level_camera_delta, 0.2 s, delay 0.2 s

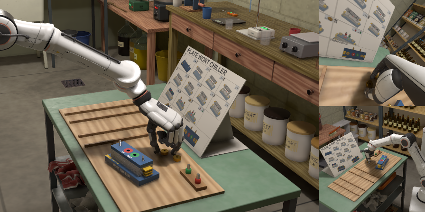R 41 774 1412, -1 100 -1, 98 1 -20, 20, tips 21 37 177, 22 95 178, 9 62 106, -14 57 93, -30 56 85. Base. Camera 806, 1 40 92, 100 -3 0

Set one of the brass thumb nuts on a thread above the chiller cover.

R500500500500500500486t500511500i500493500m500500500r500500500l500500500 B500500500
